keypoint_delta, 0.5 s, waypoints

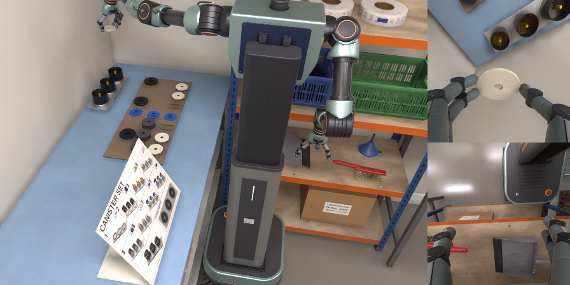R 517 1283 1388, 0 100 1, -99 0 17, 126, tips 0 -75 146, 12 74 147, -12 74 147. L -494 894 1880, -23 95 21, -67 0 -74, 60, tips 0 39 145, 12 -39 147, -12 -37 147. Base. Camera 2070, 2 66 75, 100 -3 0

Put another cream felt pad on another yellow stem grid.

R500619499499500501499500501 L500619500501499503495499496t500498500i500502500m500501500 B500500500
